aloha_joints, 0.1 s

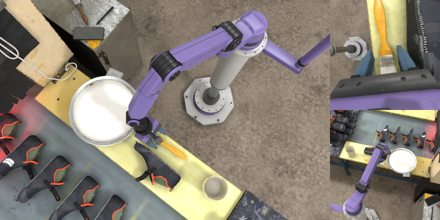R joints 17 -3 57 95 37 43 41, 516 -47 36, -3 44 -90, 100 7 -1, 56. Camera 598 60 1108, -18 -14 -97, -60 80 -1
[0.302, -0.051, 1.001, 1.654, 0.651, 0.756, 0.713, 0.60]

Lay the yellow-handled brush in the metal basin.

[0.302, -0.051, 1.000, 1.658, 0.651, 0.750, 0.711, 0.60]
